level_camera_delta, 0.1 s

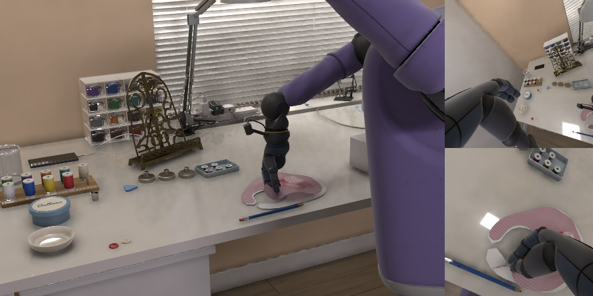R 111 563 1360, 14 72 -68, -15 70 70, 0, tips 17 35 106, 26 42 108, 7 42 108. L 57 51 1206, 0 100 0, 93 0 -36, 83, tips 17 11 104, 26 -92 107, 7 -92 107. Camera 601, -1 32 95, 100 4 0

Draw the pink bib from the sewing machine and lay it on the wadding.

R499501498499496500500t504533481i500477484m500486492 L500500500
